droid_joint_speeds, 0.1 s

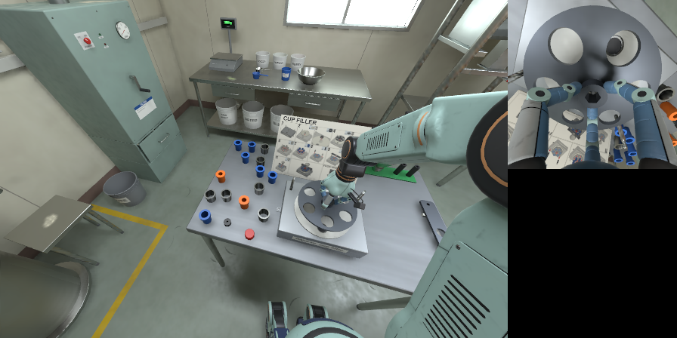R joints 6 13 117 2 41 -89, 401 -39 152, 0 1 -100, 14 99 1, 37, tips 0 -26 145, 24 14 146, -23 13 145. Torso joints 260. Base. Camera 52 216 706, 66 5 -75, 7 -100 0

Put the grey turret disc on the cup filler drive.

[0.00, 0.11, 0.03, 0.01, -0.14, -0.01, 0.84, 0.000, 0.000, 0.000, 0.000, 0.000, 0.000, 0.000, 0.000, 0.000, 0.000, 0.000, 0.000, 0.00]
